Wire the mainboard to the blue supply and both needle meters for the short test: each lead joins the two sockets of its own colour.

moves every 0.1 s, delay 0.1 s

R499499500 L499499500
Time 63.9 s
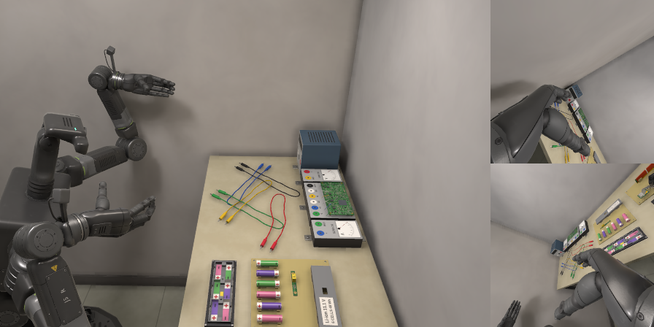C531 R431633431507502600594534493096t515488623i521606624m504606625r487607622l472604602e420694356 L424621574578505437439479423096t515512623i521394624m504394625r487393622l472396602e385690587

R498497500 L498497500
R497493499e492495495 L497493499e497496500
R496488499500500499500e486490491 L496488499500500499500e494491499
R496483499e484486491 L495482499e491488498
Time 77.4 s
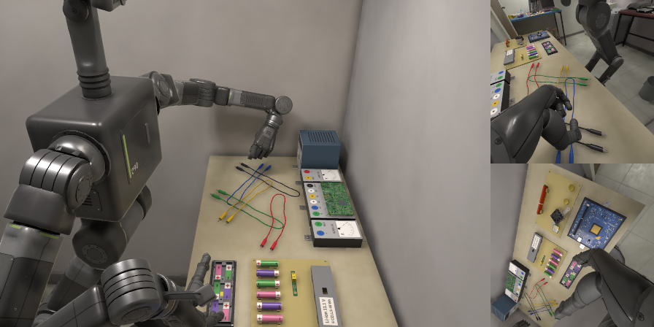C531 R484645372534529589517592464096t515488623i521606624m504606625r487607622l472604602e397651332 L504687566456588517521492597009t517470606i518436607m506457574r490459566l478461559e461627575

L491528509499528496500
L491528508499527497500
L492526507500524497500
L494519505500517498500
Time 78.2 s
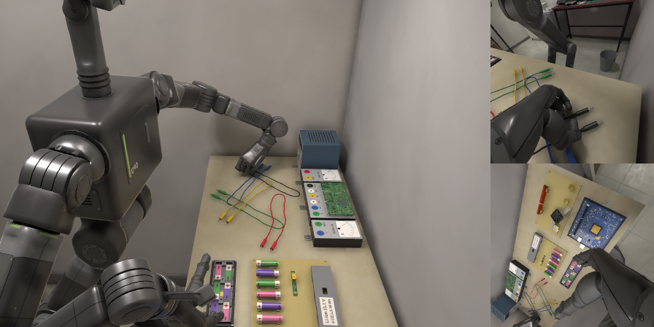C531 R484645372534529589517592464096t515488623i521606624m504606625r487607622l472604602e397651332 L500704572478591535568489572009t517470606i518436607m506457574r490459566l478461559e461630574

hold
L501499499
L500500499
L498501500
L497501501501500499500
L496501501
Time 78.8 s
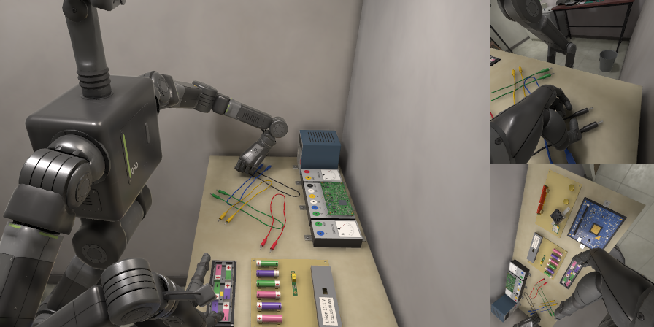C531 R484645372534529589517592464096t515488623i521606624m504606625r487607622l472604602e397651332 L499704572478591535568489572009t517470606i518436607m506457574r490459566l478461559e461630574

L496501501501501499500
L496502501
L496502501501501499500
L496502501
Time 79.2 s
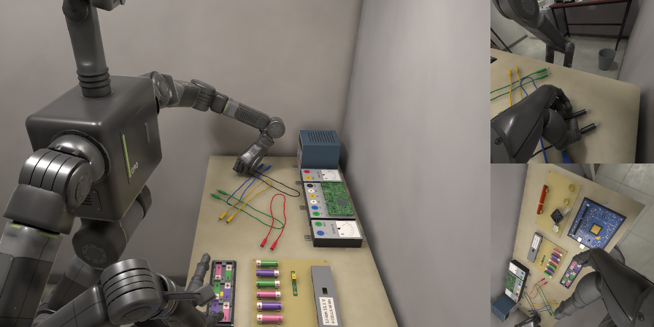C531 R484645372534529589517592464096t515488623i521606624m504606625r487607622l472604602e397651332 L498705573479591536569488571009t517470606i518436607m506457574r490459566l478461559e459629575

L496502501501500500500
L498503501501500500500
L498504501
L498505501
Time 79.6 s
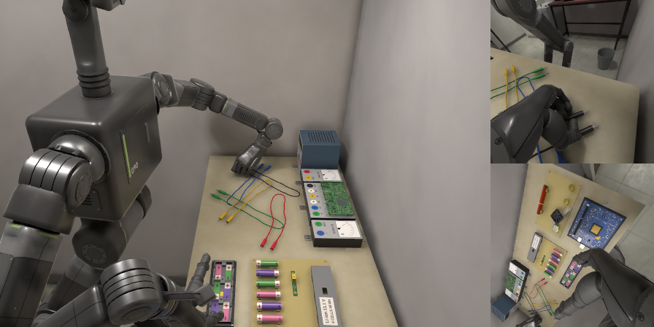C531 R484645372534529589517592464096t515488623i521606624m504606625r487607622l472604602e397651332 L496707573480591537569486571009t517470606i518436607m506457574r490459566l478461559e458629575

L498505501
L499506501
L500506501
L501499499i500500501
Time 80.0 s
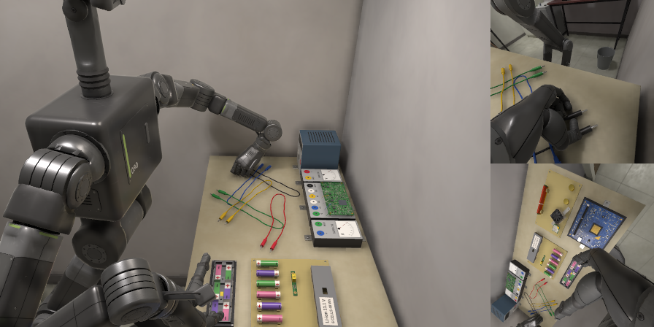C531 R484645372534529589517592464096t515488623i521606624m504606625r487607622l472604602e397651332 L495709574480591537569486571009t518470606i518436607m506457574r490459566l478461559e458629575

L501499500
hold
hold
hold
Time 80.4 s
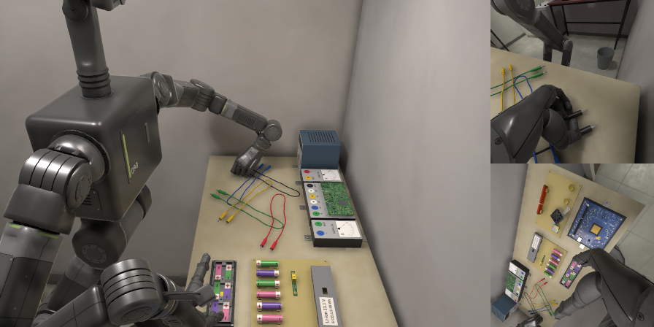C531 R484645372534529589517592464096t515488623i521606624m504606625r487607622l472604602e397651332 L496709574480591537569486571009t518470606i518436608m506457574r490459566l478461559e458629575

hold
Li499501500
Lt500495500i500505500
hold
Li501505500
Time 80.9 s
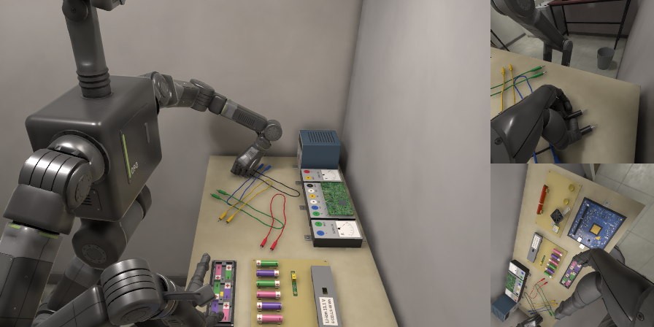C531 R484645372534529590517592464096t515488623i521606624m504606625r487607622l472604602e397651332 L496709574480591537569486571009t517470606i518436608m506457574r490459566l478461559e458629575

Li501505500
L500500500t500499500i501505500
Lt500498500i500505500
Lt500501499i500501499
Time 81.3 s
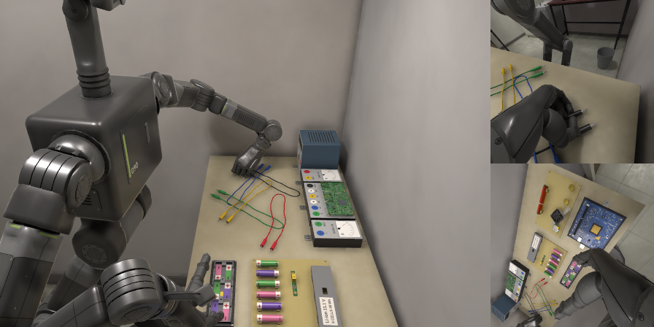C531 R484645372534529589517592464096t515488623i521606624m504606625r487607622l472604602e397651332 L496709574480591537569486571000t518465606i519443608m506457574r490459566l478461559e458629575

Lt500498498i500503498m500500498r500500499l501499499
Lm500500497r500500497l501499498
Lt501496498i501504498m500500497l501500497
Lt501495498i501505498m500500497r500500497l500500498
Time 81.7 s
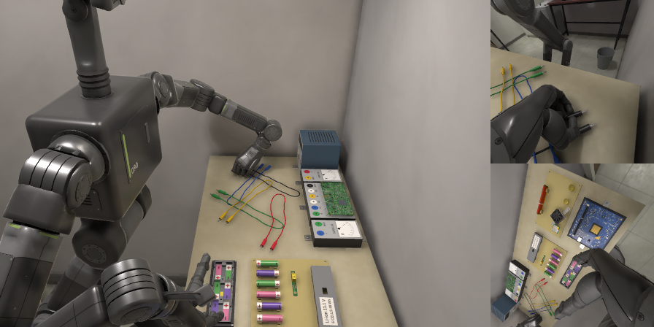C531 R484645372534529589517592464096t515488623i521606624m504606625r487607622l472604602e397651332 L496709574480591537569486571000t517466606i519444608m506457573r490459565l479461558e458629575

Lt500494498m500500497r500500497l500500498
Lt500496498i501504498m500500497l500500498
Lm500500497r500500497l500499498
Lm500500497l500499498
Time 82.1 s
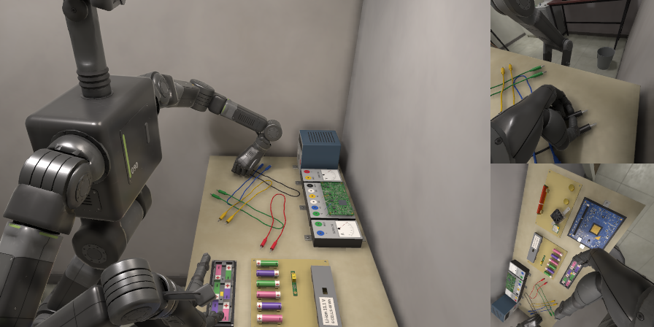C531 R484645372534529589517592464096t515488623i521606624m504606625r487607622l472604602e397651332 L496709574480591537569486571000t518465606i519444608m506456569r491459562l479461556e458629575

Lm500500497r499500497l500499498
L501496499
L501491499m500499498r500499498l500499498
L502484498
